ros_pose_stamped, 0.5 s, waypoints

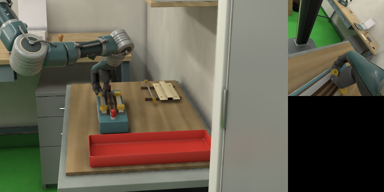R 441 -149 81, 1 1 -100, -54 84 0, 17, tips 15 30 124, 23 61 125, 5 63 125, -10 43 56, -22 42 51. Base. Camera 415 -1785 623, 10 94 -32, 99 -11 0
pose: {position: {x: 0.4411, y: -0.1487, z: 0.0810}, orientation: {x: -0.280, y: 0.960, z: 0.003, w: 0.004}}
gripper: {position: 0.0166}
thumb: {thumb_x: 0.0147, thumb_y: 0.0300, thumb_z: 0.1236}
index: {index_x: 0.0234, index_y: 0.0607, index_z: 0.1246}
middle: {middle_x: 0.0053, middle_y: 0.0626, middle_z: 0.1246}
ring: {ring_x: -0.0099, ring_y: 0.0429, ring_z: 0.0556}
little: {little_x: -0.0218, little_y: 0.0416, little_z: 0.0511}
base: {forward: 0.0000, left: 0.0000, turn_left: 0.000}

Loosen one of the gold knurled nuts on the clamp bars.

pose: {position: {x: 0.4418, y: -0.1452, z: 0.0803}, orientation: {x: -0.511, y: 0.860, z: -0.002, w: 0.002}}
gripper: {position: 0.0014}
thumb: {thumb_x: 0.0172, thumb_y: 0.0550, thumb_z: 0.1146}
index: {index_x: 0.0224, index_y: 0.0516, index_z: 0.1215}
middle: {middle_x: 0.0053, middle_y: 0.0510, middle_z: 0.1196}
ring: {ring_x: -0.0102, ring_y: 0.0425, ring_z: 0.0557}
little: {little_x: -0.0214, little_y: 0.0416, little_z: 0.0512}
base: {forward: -0.0001, left: -0.0001, turn_left: 0.000}
